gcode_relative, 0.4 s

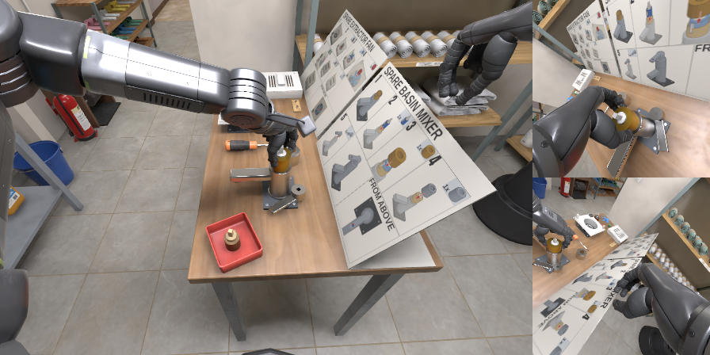R 522 -192 333, 0 0 -100, 87 49 0, 10, tips 15 34 124, 24 60 125, 6 59 125, -10 41 66, -22 39 59. L 521 89 140, 0 1 -100, -95 31 0, 40, tips 15 -19 124, 25 -74 126, 5 -74 125, -10 -40 59, -21 -40 53. Base. Head 13 46. Camera 86 18 547, 65 16 -74, 23 -97 -1

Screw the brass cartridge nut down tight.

T1 G91 G1 X0.0 Y-0.3 Z0.0 A0.0 B0.0 C0.0 S10.1
T2 G91 G1 X0.4 Y-0.6 Z0.2 A0.1 B0.0 C-28.7 S25.2
T2 M100 (thumb) -0.8 6.8 3.4
T2 M100 (index) -0.3 -2.4 0.3
T2 M100 (middle) -0.1 -2.5 1.4
T2 M100 (ring) -0.4 -0.8 -0.9
T2 M100 (little) -0.2 -0.6 -1.1
